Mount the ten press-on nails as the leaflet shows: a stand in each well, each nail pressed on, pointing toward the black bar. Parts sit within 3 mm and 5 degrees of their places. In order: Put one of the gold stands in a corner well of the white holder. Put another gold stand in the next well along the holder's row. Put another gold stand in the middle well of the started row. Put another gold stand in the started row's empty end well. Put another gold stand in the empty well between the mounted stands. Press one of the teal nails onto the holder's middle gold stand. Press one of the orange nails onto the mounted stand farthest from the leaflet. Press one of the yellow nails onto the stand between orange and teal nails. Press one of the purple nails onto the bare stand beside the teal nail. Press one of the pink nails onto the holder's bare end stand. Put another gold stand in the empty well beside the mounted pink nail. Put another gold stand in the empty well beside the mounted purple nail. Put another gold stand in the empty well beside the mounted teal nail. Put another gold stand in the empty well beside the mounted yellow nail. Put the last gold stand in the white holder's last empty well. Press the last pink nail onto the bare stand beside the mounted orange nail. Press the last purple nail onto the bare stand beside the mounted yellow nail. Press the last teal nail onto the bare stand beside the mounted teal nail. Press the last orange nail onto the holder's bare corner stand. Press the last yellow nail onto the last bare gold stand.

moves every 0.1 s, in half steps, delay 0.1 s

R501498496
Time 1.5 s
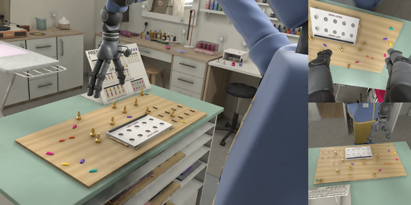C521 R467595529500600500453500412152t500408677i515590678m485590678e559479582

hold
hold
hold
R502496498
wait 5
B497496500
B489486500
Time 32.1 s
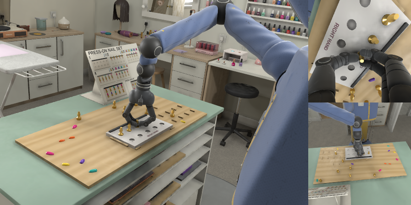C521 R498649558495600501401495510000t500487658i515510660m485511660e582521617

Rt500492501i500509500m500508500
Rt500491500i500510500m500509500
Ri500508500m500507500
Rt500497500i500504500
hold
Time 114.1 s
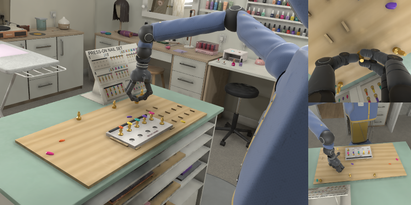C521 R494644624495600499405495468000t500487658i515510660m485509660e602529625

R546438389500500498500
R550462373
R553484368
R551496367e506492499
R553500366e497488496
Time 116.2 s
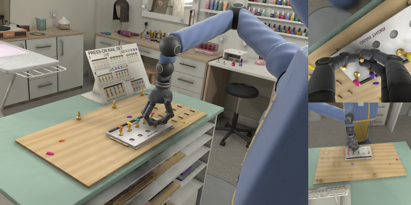C521 R518647560496600499405496468000t500487658i515510660m485509660e602526625

R500504498
R500504498
R500504498
R502504498
hold
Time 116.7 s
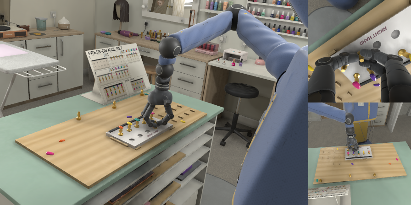C521 R518648560496600499405496468000t500487658i515510660m485509660e601528625

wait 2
Rt500500499i500500499m500500499
Rt500496500i500504500m500505500
Rt500492501i500509500m500510500
Rt500492501i500509500m500511500
Ri500508500m500509500
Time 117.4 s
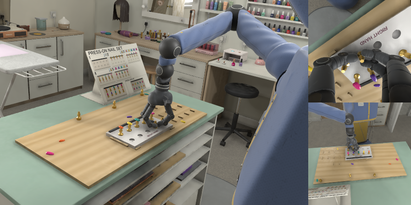C521 R518649560496600499405496468006t500484658i515513660m485513660e602528625

Ri500504500m500504500
hold
hold
R500494498
R501484496
R496466499
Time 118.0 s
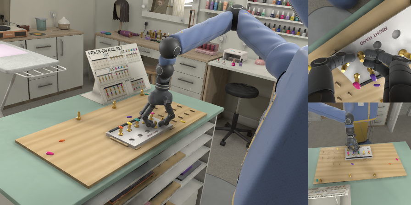C521 R518648560496600499405495468019t500479659i515520660m485520660e602528625

R489444509
R472442527e509468493
R445458552e495476491
R420476573e479490491
R406490589e467498490
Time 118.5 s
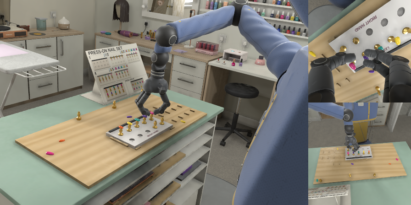C521 R510637569496600498405495468019t500479659i515520660m485520660e603522624

R399496594e457500489
R397498596e449502486
R399498596e444504483
R399498598e438504478
R404500593e435506476
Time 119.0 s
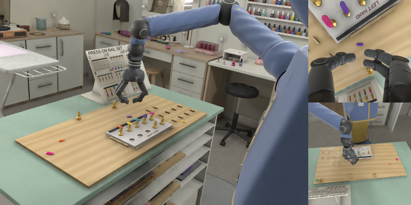C521 R486636593497600497405496468019t500479659i515520660m485520660e590522620

R413504582e437506474
R436514560e450510480
R463520534
R484516514504500502500
R496508503
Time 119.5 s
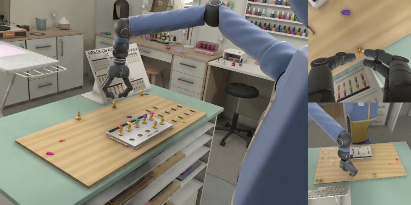C521 R466640613497600498405496468019t500479659i515520660m485520660e575524614

hold
hold
R501506496
R501514496
R500526498
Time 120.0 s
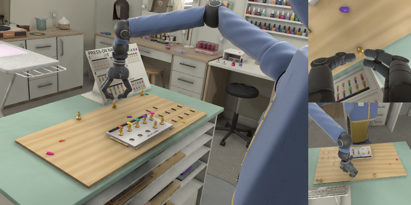C521 R466642613496600499405496468019t500479659i515520660m485520660e574525614

R500530498
R502532498
R502526496
R501516496
R500508498
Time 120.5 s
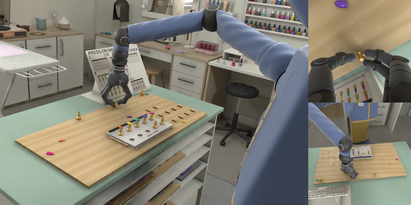C521 R466650613496600499405496468019t500479659i515520660m485520660e573530615

hold
hold
Rt500506500i500496500m500496500
Ri500495500m500495500
Rt500506500
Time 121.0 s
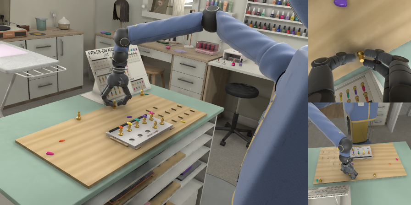C521 R466651613496600499405496468015t500481659i515519660m485519660e573531615

Rt500504500i500495500m500495500
Ri500495500m500495500
Rt500503500i500495500m500495500
Rt500503500i500495500m500495500
Rt500504500i500495500m500495500
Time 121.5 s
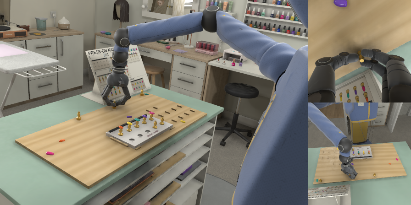C521 R466651613496600499405496468003t500487659i515512660m485512660e573531615

Rt500500499i500499500m500499500
Rt500500499i500500499m500500499
hold
Rt500502499i500498499m500499499
hold
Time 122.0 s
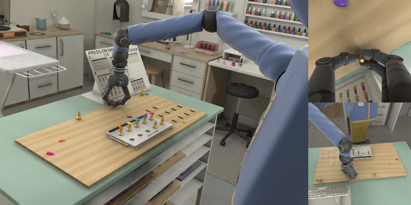C521 R466651613496600499405496468001t500487659i515511660m485510660e573531615

hold
R501490496
R503478492e502484496
R515452478e516470500
R532430456e530460504
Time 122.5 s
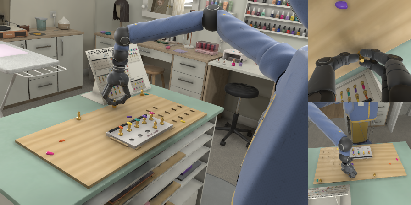C521 R466648612496600499405496468000t500488659i515510660m485510660e574530615

R553428428e545460510
R570440406e551468512
R578460393e547478512
R581482387e539488511
R581494385e531496510
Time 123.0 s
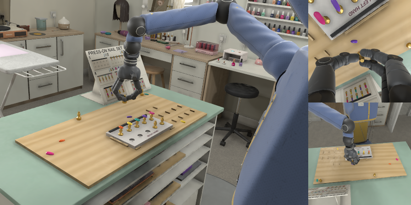C521 R480633593495600500405495468000t500488659i515510660m485510660e586520618

R583500386e523496507
R583500386e516496504
R581500387e510496503
R573512398e496502499
R563526413e488510498
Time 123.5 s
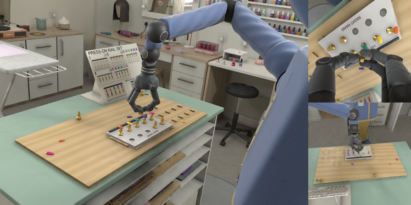C521 R503633560494600500405495468000t500488659i515510660m485510660e593518619

R542546443e482524500
R520558468e481532504
R508548487
R503528494
hold
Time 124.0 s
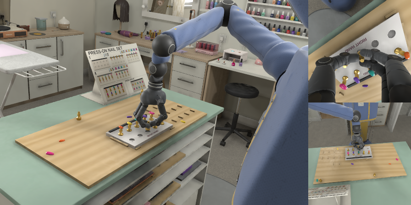C521 R510645549495600499405495468000t500488659i515510660m485510660e588523620

R502502498
hold
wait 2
R500500498
R502504498
R502504498
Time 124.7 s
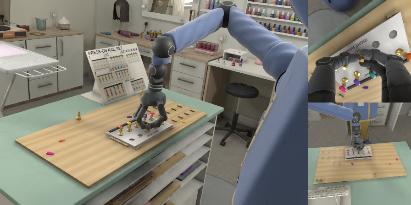C521 R510646549495600499405495468000t500488659i515510660m485510660e588525620

R502504498
R500504498
R500504498
R500502498
R500504498
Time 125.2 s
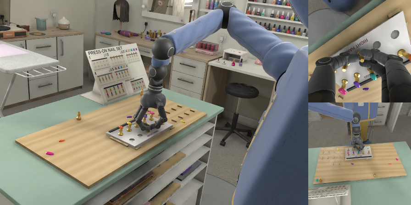C521 R510648549495600499405495468000t500488659i515510660m485510660e588526620

R500504498
R502504498
hold
hold
hold
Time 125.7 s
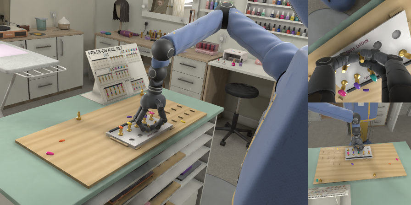C521 R511649549495600499405495468000t500488658i515510660m485510660e588527620

Rt500500499i500500499m500500501
Rt500496500i500504500m500504500
Rt500492501i500509500m500508500
Rt500491501i500509501m500510501
Ri500509500m500509500
Ri500504500m500504500
hold
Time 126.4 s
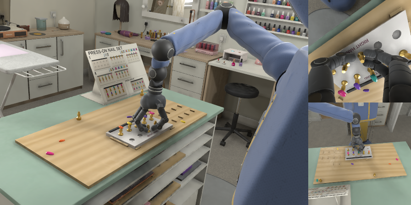C521 R511649549495600499405495468019t500479659i515520660m485520660e588527620

hold
R500494498
R500486498
R496468498
R490448501e507468493
R467442506e496464487
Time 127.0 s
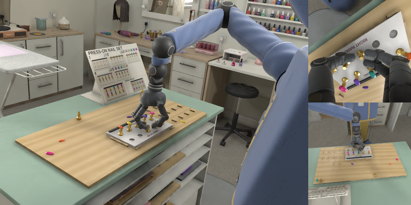C521 R510645550495600499405495468020t500478659i515521660m485521660e588525620

R436454512e472474480
R405472520e451484474
R384488526e432494467
R373496528e424500464
R371498530e422502460
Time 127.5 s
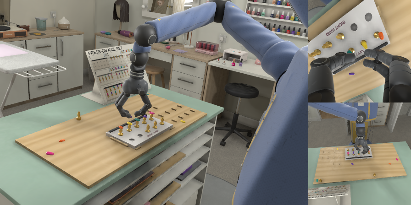C521 R491636555496600498405496468020t500478659i515521660m485521660e579519615

R369498530e419504455
R369498530e417506451
R369498530e416506445
R371500530e417510441
R377500529e417516439
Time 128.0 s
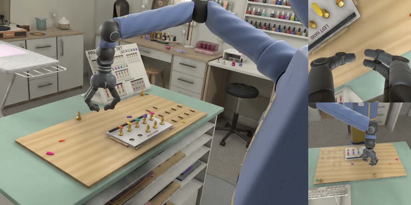C521 R452637565497600498405497468020t500478659i515521660m485521660e556520602

R392506525e425516440
R421514518
R454518510
R483516506
R498508502
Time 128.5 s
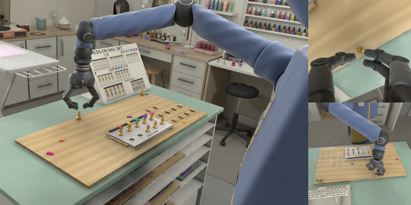C521 R430640571497600498405496468020t500478659i515521660m485521660e538524588

hold
hold
hold
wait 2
R504498501
hold
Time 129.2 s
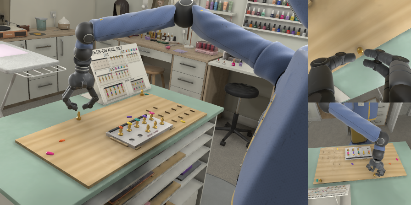C521 R430640571496600499405496468020t500478659i515521660m485521660e538525589

hold
R502498500
hold
R502500500
R500506500
R500514500
R500526498
